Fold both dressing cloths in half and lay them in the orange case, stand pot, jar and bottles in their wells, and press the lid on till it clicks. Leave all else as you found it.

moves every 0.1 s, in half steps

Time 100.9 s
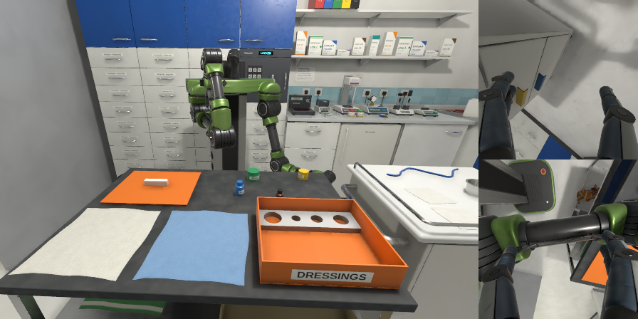C523 R465545523500600500535500406126t500425646i512574647m488574647e483569480 L635695506531588464472545585126t500575645i512426647m488426647e571647579

R498500502 L500498500
R498496502 L500496502
R498490502e500494500 L498490502e500490498
R498480502e500484500 L498478502e500480500
R498468502e500472500 L498468502e500466498
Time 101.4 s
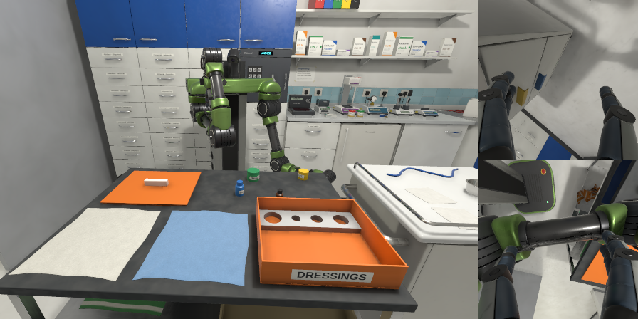C523 R465543523500600500535500406126t500425646i512574647m488574647e483568480 L635693506531588464472545585126t500575645i512426647m488426647e571646579

R498458502e500462500 L500456500e502456498
R498448502e500452500 L500446500e502450498
R498438502e500442500 L500436500e502448498
R498438502e500442500 L498438502e502448498
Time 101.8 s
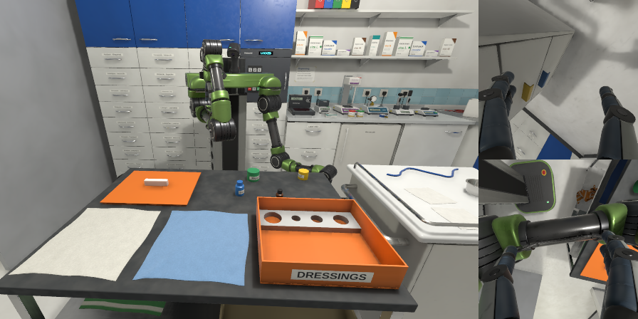C523 R465535523500600500535500406126t500425646i512574647m488574647e483559480 L636685506531588464472545585126t500575645i512426647m488426647e571638579

R498442502e500446500 L500442502e502448498
R498448502e500452500 L500446502e502448498
R500448502e500452500 L500446500e502448498
R500450502e500454500 L498448500e500448498
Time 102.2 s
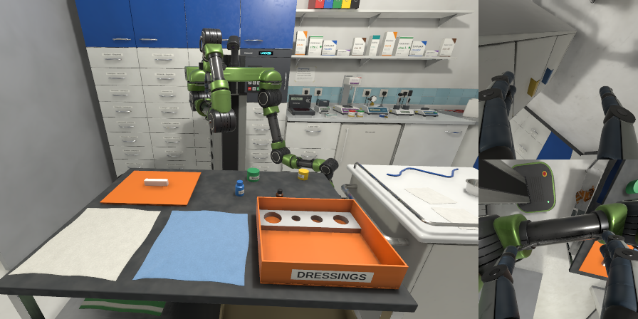C523 R465525523500600500535500406126t500425646i512574647m488574647e483550480 L636675506531588464472545585126t500575645i512426647m488426647e571629579

R498448502e500452500 L498448500e500448498
R498450502e500454500 L498450502e500448498
R498448502e500452500 L500446502e502448498
R498450502e500452500 L500448502e502448498
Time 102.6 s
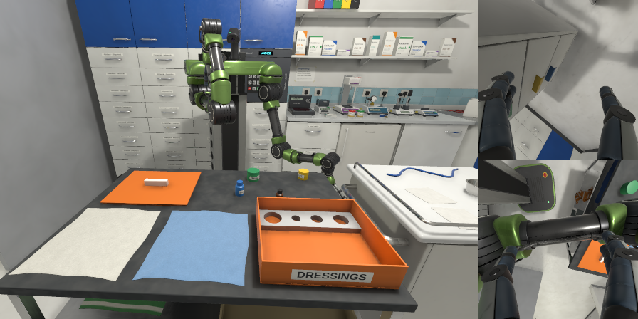C523 R465517523500600500535500406126t500425646i512574647m488574647e483541480 L635667506531588464472545585126t500575645i512426647m488426647e571621579

R498450502e500454500 L500448500e502448498
R498448502e500452500 L498446500e502448498
R498448502e500452500 L498448500e500448498
R498446502e500450500 L498446502e502448498
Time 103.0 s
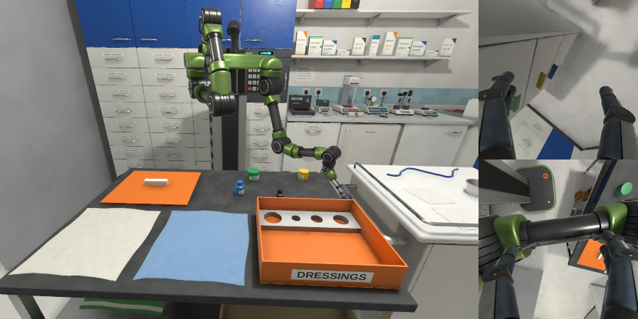C523 R465508523500600500535500406126t500425646i512574647m488574647e483532480 L635658506531588464472545585126t500575645i512426647m488426647e571612579

R498450502e500452500 L500448502e502448498
R498450502e500452500 L500448502e502448498
R498450502e500452500 L500448502e502448498
R498448502e500452500 L498448502e502448498
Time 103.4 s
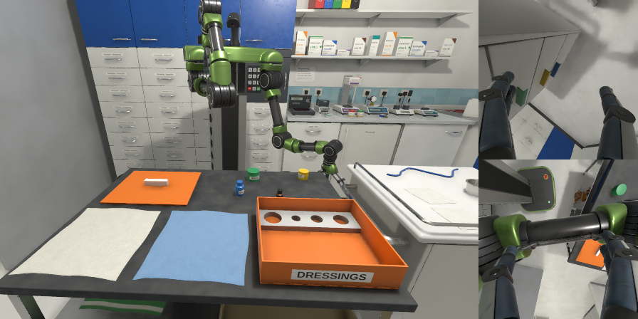C523 R465499523500600500535500406126t500425646i512574647m488574647e483523480 L636649506531588464472545585126t500575645i512426647m488426647e571603579

R498450502e500454500 L498450502e500448498
R498450502e500454500 L498450500e500448498
R498450502e500452500 L500448500e502448498
R498450502e500452500 L500448500e502448498
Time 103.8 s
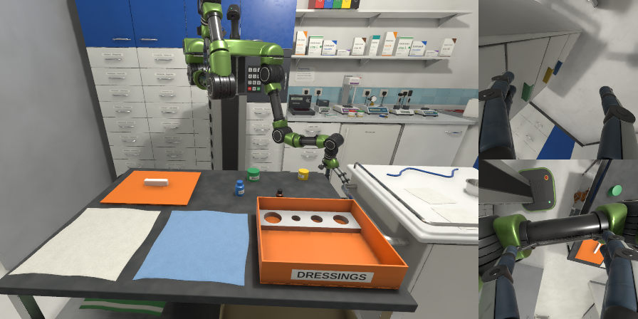C523 R465491523500600500535500406126t500425646i512574647m488574647e483515480 L635640506531588464472545585126t500575645i512426647m488426647e571594579

R498450502e500452500 L500448502e502448498
R498452504e500456500 L498452502e500448498
R498460504e500464502 L498458502e500448500
R498472502 L498470502e500460500
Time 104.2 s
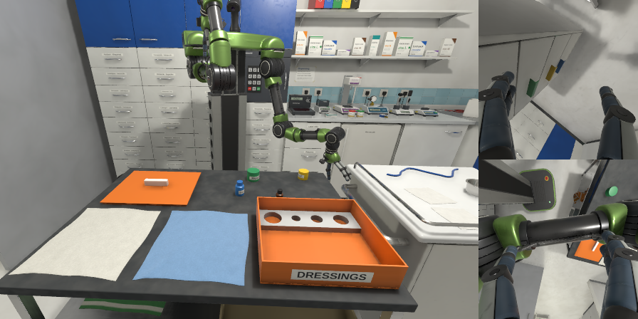C523 R465483523500600500535500406126t500425646i512574647m488574647e483507480 L636632506531588464472545585126t500575645i512426647m488426647e571586579

R498484502 L498482502
hold
hold
R504498500510504498500t500501500i500499500m500499500 L498496504500504500500t500498500i500502500m500502500
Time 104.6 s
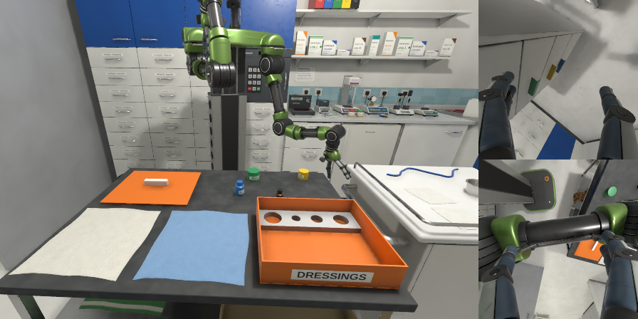C523 R465481523500600500535500406126t500425646i512574647m488574647e483505480 L635631506531588464472545585126t500575645i512426647m488426647e570583579

R512502496522508495500t500510500i500490500m500490500 L494496510500508498500t500490500i500510500m500510500
R524508487542518491500t500512500i500488500m500488500 L487498522500516498500t500488500i500512500m500512500
R535514477558526484500t500511499i500489499m500489499 L481498529500524496500t500489500i500511500m500511500
R545520465571534476500t500510499i500490499m500490499 L471494531500532496500t500489500i500511500m500511500
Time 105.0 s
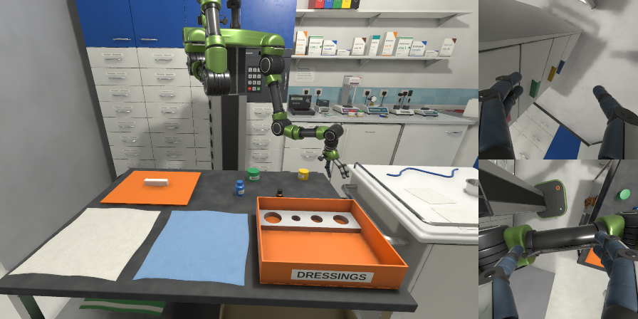C523 R469482522505598520527518405107t500437646i512561647m488561647e477515479 L634630509529588461479545587107t500563646i512438647m488438647e568584582

R551526455577542468500t500511500i500489500m500489500 L465490529502540498500t500489500i500511500m500511500
R557532448579546462500t500512500i500488500m500488500 L459482519502544498500t500489500i500511500m500511500
R558538444575550458500t500512500i500488500m500488500 L454478509504548500500t500489500i500511500m500511500
R560542440573552454500t500512500i500488500m500488500 L452472499504552498500t500489500i500511500m500511500
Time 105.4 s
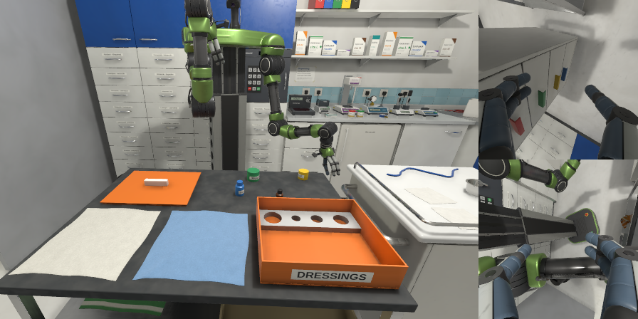C523 R480487515532576557512556418080t500451645i512548647m488548647e461539484 L627628512519588456502544590081t500550646i512452647m488452647e564586588

R562544434571554450500t500512500i500488500m500488500 L452466489504554498500t500489500i500511500m500511500
R564548426571558448500t500512500i500488500m500488500 L451462481504556498500t500489500i500512500m500512500
R564552418571562448500t500501500i500499500m500499500 L451458475504558496500t500489500i500512500m500512500
R564558410569566448500t500509498i500493499m500493499 L451456469504562496500t500496499i500503499m500503499
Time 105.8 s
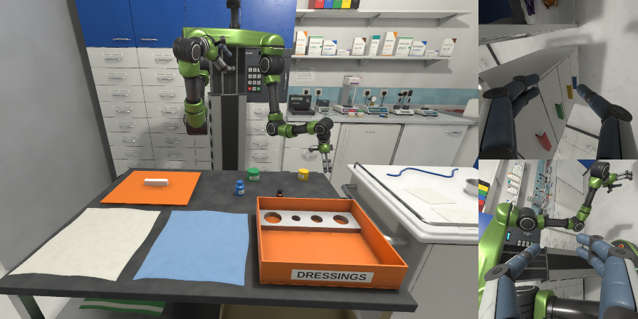C523 R492494503569533564510584446055t500463646i512535647m488535647e452563502 L618622509506589454532542585053t500536646i512465647m488465647e562587589

R563560408567568448500t500504500i500497500m500497500 L451454465504564494500t500485497i500511498m500511498
R563562406567570452500t500505500i500495500m500495500 L453452461504564494500t500496499i500503499m500503499
R561564408565570456500t500506500i500495500m500495500 L453452459504562492500t500487497i500511498m500511498
R559566408563572462500t500518495i500486497m500486497 L451450455504562492500t500504501i500498501m500498501
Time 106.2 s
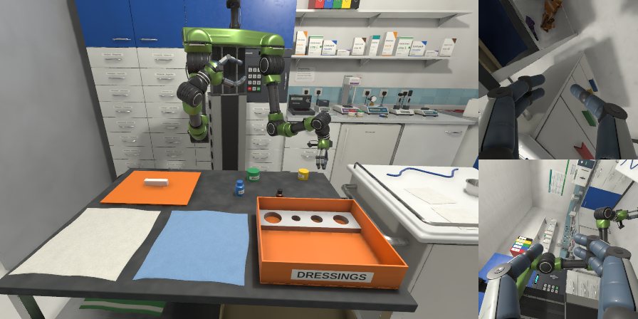C523 R504503486593488535521595477045t500469645i512531646m488531646e450581529 L610615502492590457563538568036t500526644i512473645m488473645e562586585

R555566408561572468500t500504500i500496500m500496500 L451448453504564492500
R550566411561572476500t500494502i500503501m500503501 L451448451504564492500
R544568413560570484500 L451448447504564490500
R540568415560568492500t500494501 L449450447504562490500
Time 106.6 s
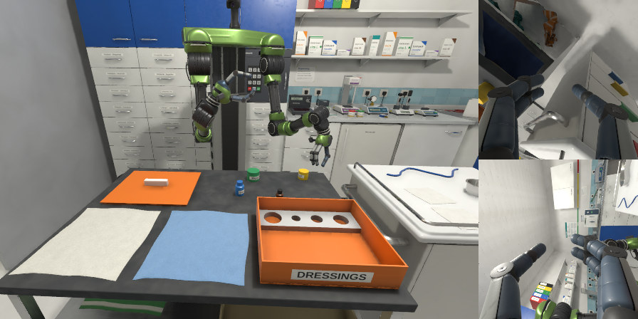C523 R513514469594469486531595501041t500471646i512528646m488528646e450588552 L601606494482592464586532540043t500531645i512470647m488470647e563584578

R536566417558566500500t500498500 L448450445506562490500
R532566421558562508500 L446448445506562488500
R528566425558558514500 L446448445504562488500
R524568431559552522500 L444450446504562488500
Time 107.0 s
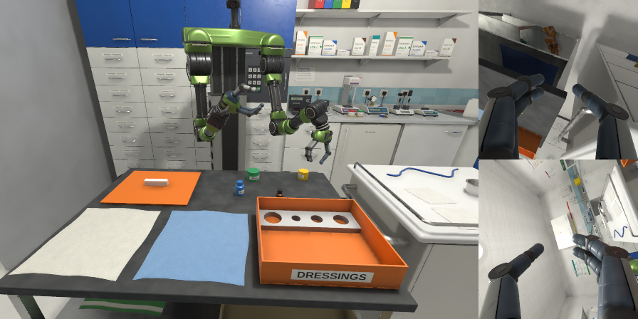C523 R518527453581484444533592521044t500469646i512530647m488530647e449589560 L592598484477594475597525507043t500531645i512470647m488470647e563581569

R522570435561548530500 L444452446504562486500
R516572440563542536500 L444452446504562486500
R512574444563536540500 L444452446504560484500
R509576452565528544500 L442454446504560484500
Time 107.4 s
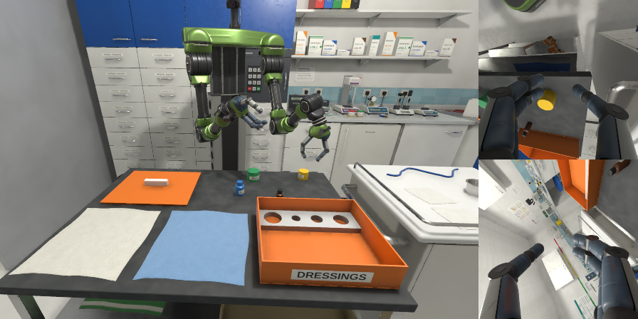C523 R521541441563523426524586546044t500469646i512530647m488530647e453588555 L583590475478597487594517472043t500531645i512470647m488470647e561576560

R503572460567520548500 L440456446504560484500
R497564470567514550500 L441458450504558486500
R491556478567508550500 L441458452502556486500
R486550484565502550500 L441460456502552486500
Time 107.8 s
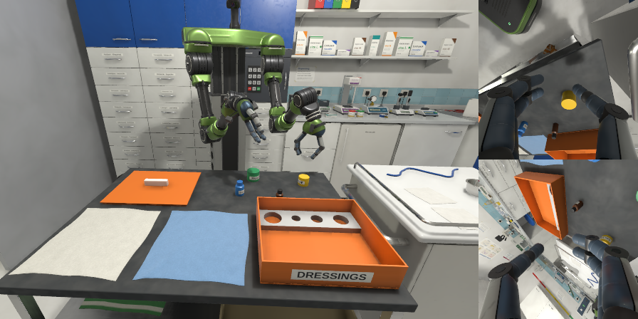C523 R520554434543565437507567574044t500469646i512530647m488530647e463583540 L573583466484599496580510441043t500531645i512470647m488470647e558571551

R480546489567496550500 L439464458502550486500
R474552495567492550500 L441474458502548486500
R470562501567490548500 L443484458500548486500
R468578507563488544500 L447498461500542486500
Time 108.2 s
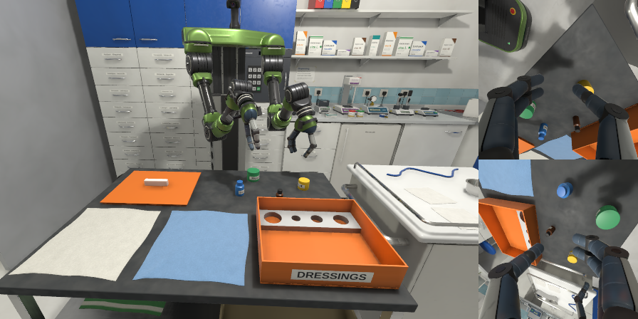C523 R516564433520593470489533594044t500469646i512530647m488530647e471575523 L564578458492600501560505420043t500531645i512470647m488470647e553567545

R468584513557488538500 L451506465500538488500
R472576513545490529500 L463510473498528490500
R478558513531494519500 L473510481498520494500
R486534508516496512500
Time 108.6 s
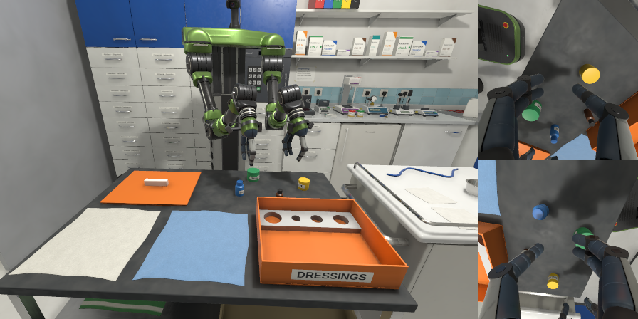C523 R511578435502600498480502598044t500469646i512530647m488530647e473570517 L557580452499600502544502410043t500531645i512470647m488470647e550565543

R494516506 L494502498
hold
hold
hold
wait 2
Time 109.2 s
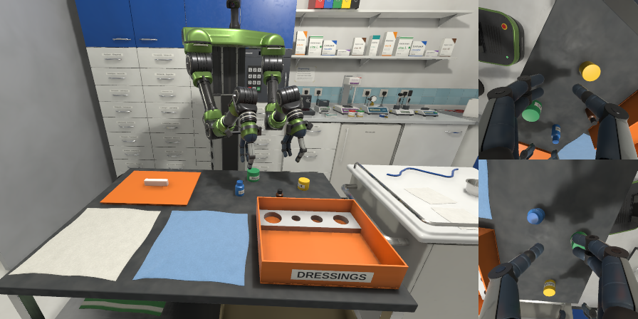C523 R510580435499600501479499598044t500469646i512530647m488530647e473570517 L556580452499600501543501410043t500531645i512470647m488470647e550565543

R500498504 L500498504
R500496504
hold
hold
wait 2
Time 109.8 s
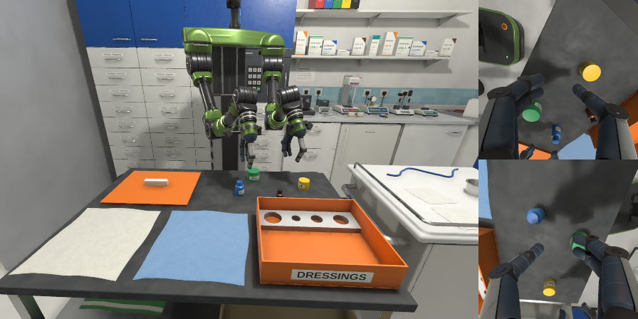C523 R510580436499600501479499598044t500469646i512530647m488530647e473570517 L556580452499600501543501410043t500531645i512470647m488470647e550565543

B503495496
B508486489
L498498500 B514476481
B519467474
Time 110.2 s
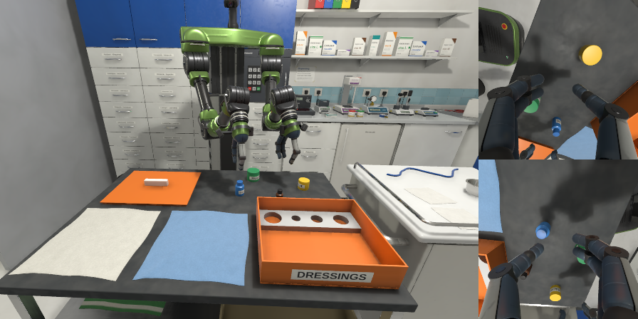C523 R499579429499600501483499599044t500469646i512530647m488530647e466570513 L546580444499600501539501408043t500531645i512470647m488470647e544565537

B524459468
B527452463
B529447459
B531443456
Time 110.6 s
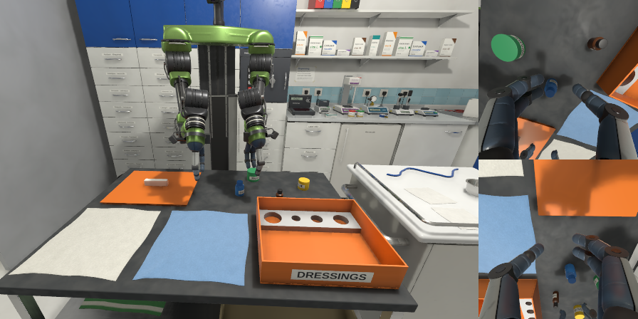C523 R462580410499600501494499600044t500469646i512530647m488530647e441570498 L510580419499600501528501404043t500531645i512470647m488470647e521565514

B532442455
B532442455
B530444456
B529448459
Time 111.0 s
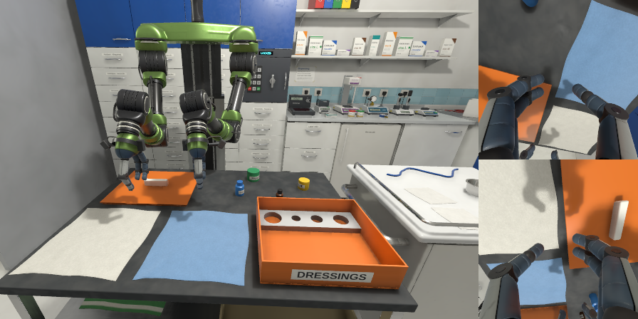C523 R416580395500600502508498600044t500469646i512530647m488530647e408570485 L465580397500600502515502401043t500531645i512470647m488470647e489565490

B526453463
B523460469
B518468475
B513478482
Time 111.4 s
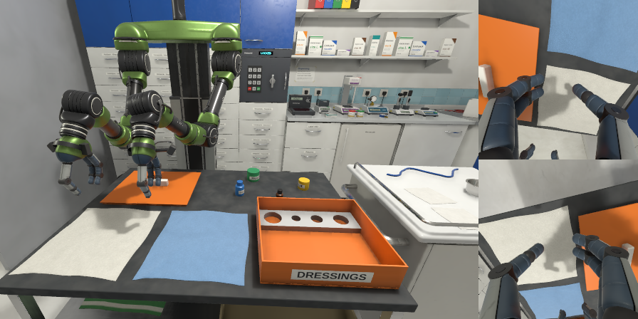C523 R385580389500600501517498599044t500469646i512530647m488530647e384570478 L434580387500600501506501400043t500531645i512470647m488470647e465566475

L506498504 B507487489
hold
hold
hold
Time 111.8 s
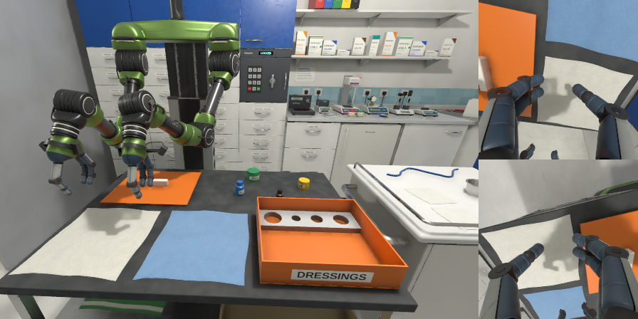C523 R383579389500600501518499598044t500469646i512530647m488530647e379570478 L431580386500600501505501400043t500531645i512470647m488470647e460566473

hold
hold
hold
hold
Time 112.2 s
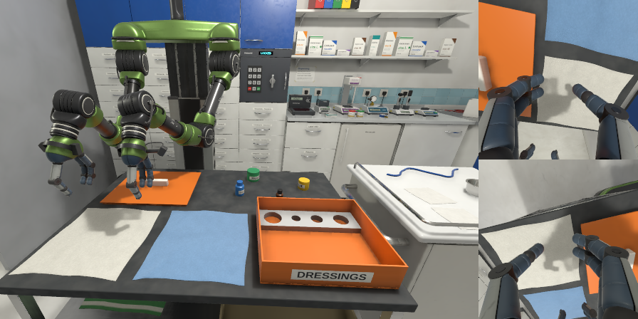C523 R382580388500600501518499598044t500469646i512530647m488530647e379570477 L431580386500600501505501400043t500531645i512470647m488470647e460565473

hold
hold
hold
hold
hold
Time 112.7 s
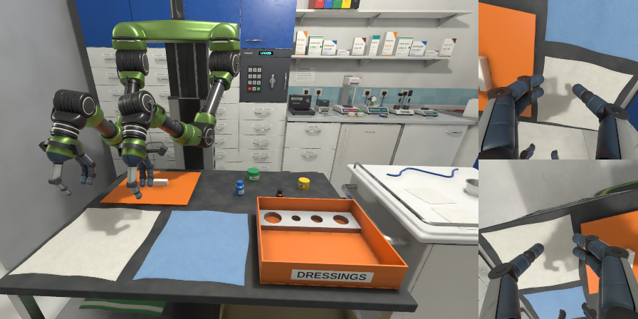C523 R382580388500600501518499598044t500469646i512530647m488530647e379570477 L431580386500600501505501400043t500531645i512470647m488470647e460565473

R500510504t500505500i500495500m500495500 L500510504t500494500i500505500m500505500
R500524504 L500524504t500490500
R500548506t500505500i500495500m500495500 L500548506500502500500t500496500i500505500m500505500
R500566508500498500500t500505500i500495500m500495500 L498566508t500496500i500505500m500505500
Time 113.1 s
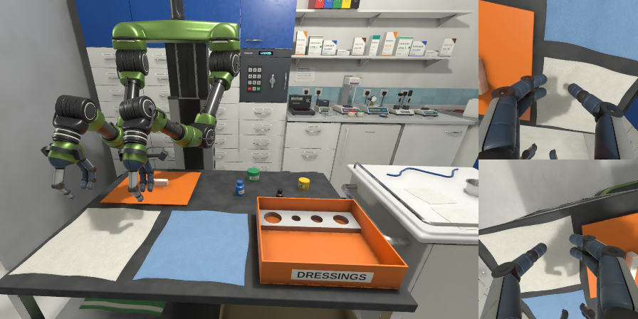C523 R382585389500600501518499598034t500474646i512525647m488525647e379572479 L431585386500600501505501400032t500524645i512475647m488475647e460567474

R500580508t500505500i500495500m500495500 L498580510500504500500t500497500i500505500m500505500
R500584508t500504499i500497499m500497499 L498582508i500502500m500502500
R500574506t500513495i500490497m500490497 L498574506t500488496i500509497m500509497
R500562506500498500500t500504499i500497499m500497499 L500560504t500497499i500503499m500503499
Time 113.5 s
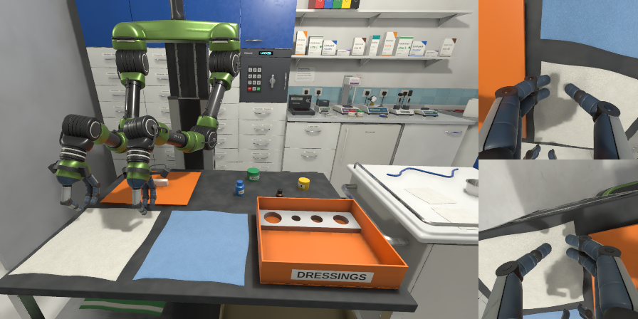C523 R382598390500600502517498599017t500484643i512517645m488517645e378575485 L430599387500600502503502400017t500516643i512482645m488482645e462571479

R500546504t500508498i500493499m500493499 L500544504500502500500t500491497i500508498m500508498
R500534502t500494503i500503502m500503502 L500532502t500506503i500497502m500497502
R500520502 L500520502
R500512502t500494502 L502514502t500507502
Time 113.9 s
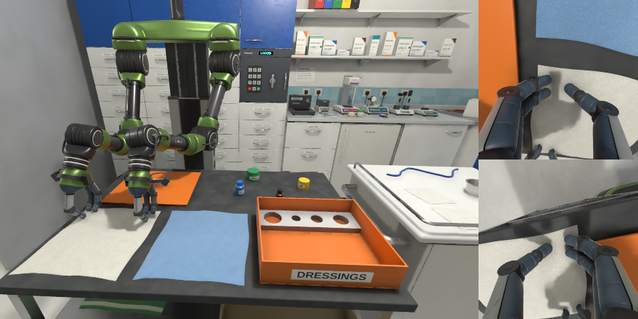C523 R382604390500600502516498599019t500482645i512518646m488518646e378577487 L430604387500600502502502400019t500518645i512481646m488481646e463572480

hold
Rt500496501i500503500m500503500
Rt500495501 Lt500504501
Ri500504501
Rt500494502m500503501 Li500497501m500497501
R500506502m500503501 Lt500505502
R500506498t500493502i500504501 L502506498i500496501m500496501
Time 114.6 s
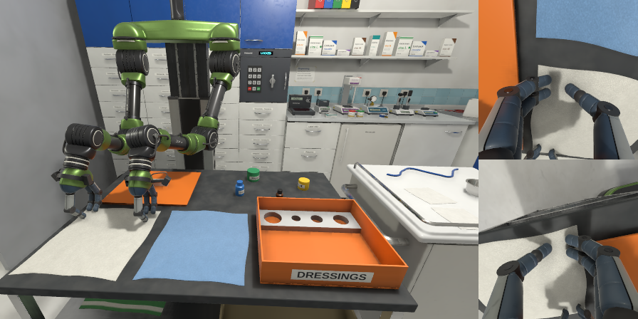C523 R382604390500600501516499599020t500482644i512519646m488519646e378577488 L430604387500600501502501400020t500519645i512482646m488482646e463572480

R500506492t500492502m500503501 L500506492t500506502
R499506482 L499506482i500496501m500496501
R497506470t500492502i500503501 L499506470t500507502
R497504462t500492503 L497504464t500506501
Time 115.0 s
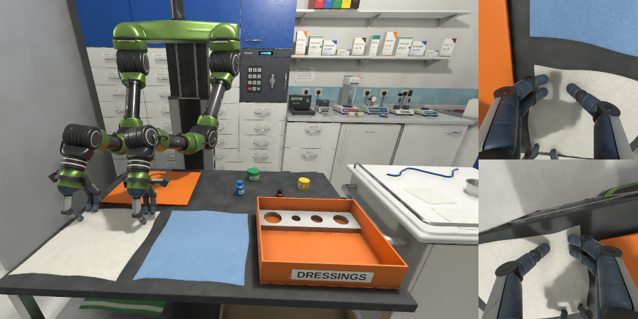C523 R382604387500600502516498599028t500479645i512522647m488524647e378575485 L430604384500600502502502400028t500521646i512475647m488477647e462570478

R497500462t500502499i500498499m500496499 L497500462t500504500m500501500
R497492472498500500500t500508497i500493498m500491498 L499492470i500504500m500501500
R500478484t500513495i500489496m500488496 L502478484t500497499i500504499m500503499
R500464502t500510496i500491497m500490497 L502464502t500491498i500506498m500506498
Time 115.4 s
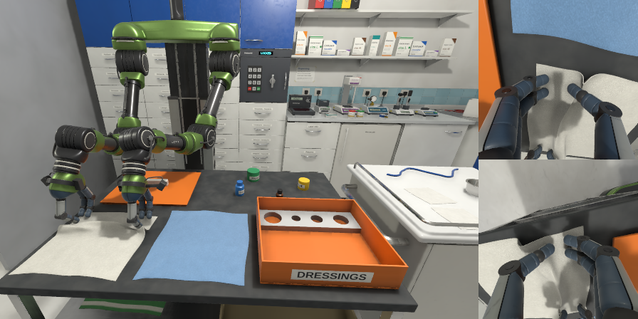C523 R381603382500600502516498599009t500488642i512515644m488515644e378573481 L430602379500600502502502400025t500521645i512478647m488479647e461567474

R503452522t500493503i500503502m500503502 L503454522t500485496i500509497m500510497
R503452538500502500500i500507503 L503454538498498500500t500502501i500501500m500500501
R505456546m500506502 L505456544m500497501
R505466540 L505464540500498500500
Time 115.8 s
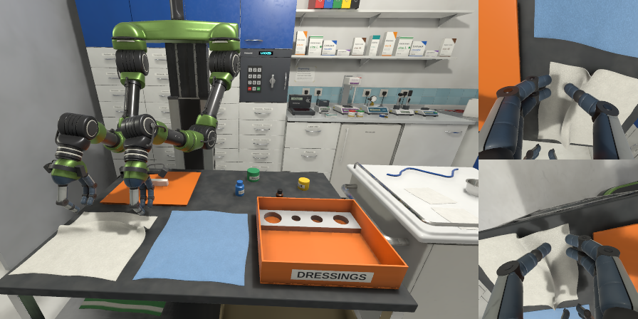C523 R382595388500600501517499599022t500480645i512519646m488519647e378574483 L430595385500600501503501400021t500519645i512481646m488481646e461569476

R503478528 L503478528
R502488514 L502488514
L500494506
hold
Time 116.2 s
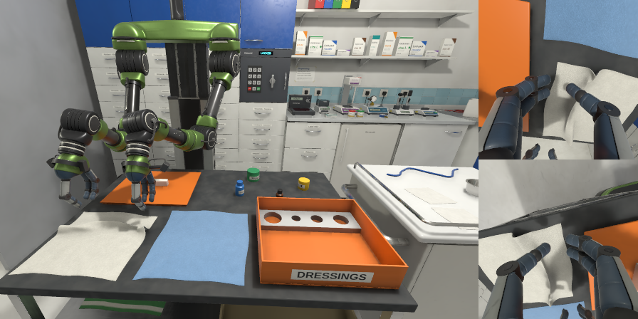C523 R382593390500600502517498599024t500479646i512520646m488520646e378575484 L430593387500600501503501400023t500521646i512480646m488480646e462570478

hold
R500496502
R500498502 L502500502
R500506504500502500500 L502508502
R500518504 L502518500500502500500
R502532506498504500500 L500532500500504500500
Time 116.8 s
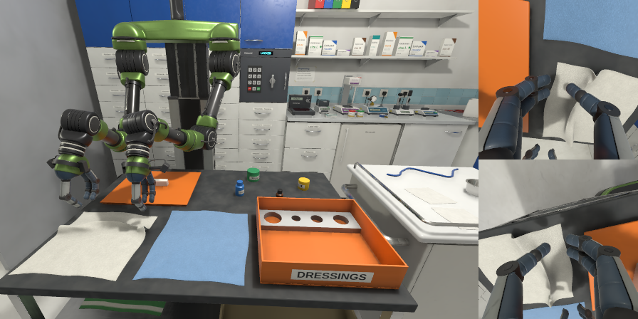C523 R382594390500600502518498598024t500479646i512520646m488520646e378575485 L430594387500600501503501400023t500521646i512480646m488480646e462570478

R502542506 L500542500500506500500
R502544506 L500544500
R500538504 L502540502
R500530502 L502532502
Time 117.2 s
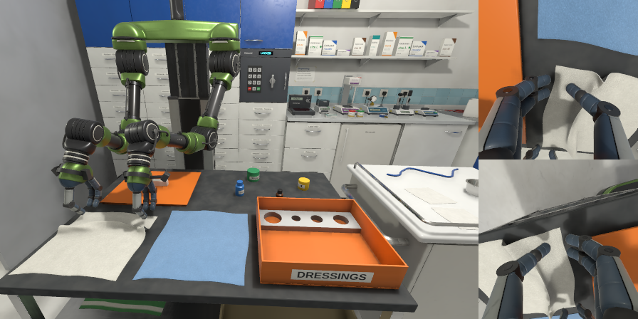C523 R382601391500600501519499598024t500479646i512520646m488520646e378577488 L430601387500600502501502400023t500521646i512480646m488480646e463571480

R500524502 L502524502
R502516502 L500516502500502500500
R502510502 L500510502
Rt500499500
